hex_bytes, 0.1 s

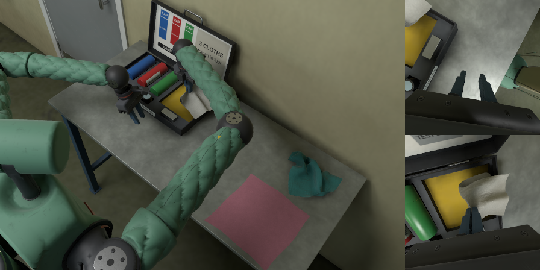R -18 1210 1187, 12 99 -10, 76 -15 -64, 2. L -216 1185 994, 31 94 -15, -42 0 -91, 30. Base. Camera 1317, 3 79 61, 100 -3 0

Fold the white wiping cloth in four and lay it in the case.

7F97908497B98057E6F7A7FC8007FF800800800BA3800800800
